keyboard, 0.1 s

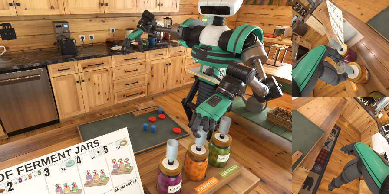R -69 276 1127, 0 100 1, -89 0 -46, 96, tips 15 -12 123, 21 106 124, 4 106 125, -13 107 122, -28 104 102. L 191 388 508, 0 100 1, 87 0 49, 28, tips 15 -23 124, 24 -66 125, 6 -66 125, -10 -42 56, -22 -42 51. Base. Camera 1547, 0 46 89, 100 -1 0

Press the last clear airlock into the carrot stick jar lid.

L> f3 x15 thumb 0 -1 -1 index 0 1 -1
